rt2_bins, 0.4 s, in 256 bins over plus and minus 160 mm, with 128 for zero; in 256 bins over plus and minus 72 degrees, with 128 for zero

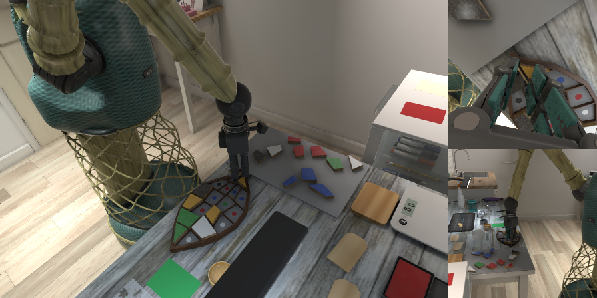R 633 -250 63, 0 0 -100, 37 -93 0, 22. Camera 867 -811 668, -34 68 -65, 93 36 -10

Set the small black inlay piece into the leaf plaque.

0 125 124 123 128 128 134 217
